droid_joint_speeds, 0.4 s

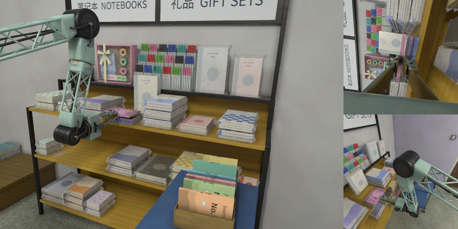R joints -39 68 130 -12 -109 -93, 654 584 230, 65 76 3, 2 2 -100, 12. Torso joints 153. Base. Camera 542 -752 590, 31 91 -26, 95 -31 4

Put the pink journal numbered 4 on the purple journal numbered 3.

[-0.01, 0.04, -0.06, 0.01, 0.01, 0.01, 1.00, 0.000, 0.000, 0.000, 0.000]
